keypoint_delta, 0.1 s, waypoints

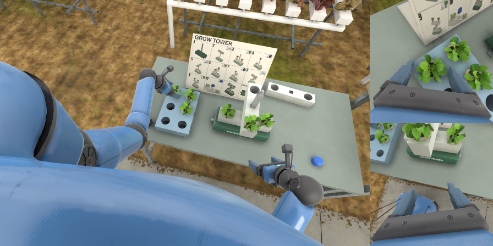R 297 686 167, -7 85 53, 99 0 13, 80. L -58 815 600, 48 83 29, 51 0 -86, 85. Base. Camera 891, 0 90 44, 100 0 0

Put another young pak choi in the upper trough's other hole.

R500499500501501499501500500 L502508502500500500500500500 B500500500
